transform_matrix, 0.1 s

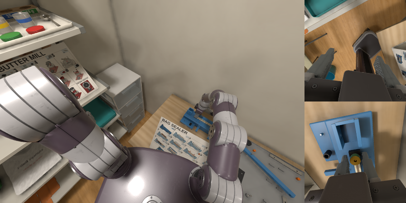R 558 -246 94, 0 0 -100, 90 -44 0, 32. L 172 411 391, 0 1 -100, 48 -88 0, 94. Base. Camera 15 17 905, 59 13 -80, 22 -97 0
right matrix: 0.436 0.900 -0.002 0.558 0.900 -0.436 0.003 -0.246 0.002 -0.003 -1.000 0.094; gripper: 0.032
left matrix: 0.878 0.478 0.002 0.172 0.478 -0.878 0.006 0.411 0.004 -0.004 -1.000 0.391; gripper: 0.094
base: 0.000 0.000 0.000

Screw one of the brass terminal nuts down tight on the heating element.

right matrix: -0.046 0.999 -0.004 0.558 0.999 0.046 0.002 -0.246 0.002 -0.004 -1.000 0.093
